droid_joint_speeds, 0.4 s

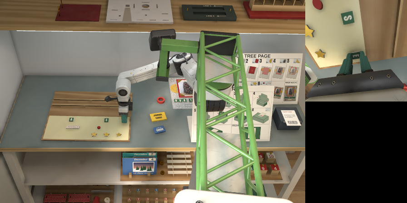R joints -11 75 -112 80 -102 67 1, 609 395 825, 0 0 -100, 100 10 0, 25. Torso joints 495. Base. Camera -689 161 2225, 72 5 -69, 10 -99 3

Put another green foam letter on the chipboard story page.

[0.48, 0.12, -0.08, 0.54, -0.10, 0.04, 0.05, 0.79, 0.003, 0.000, 0.000, 0.000]
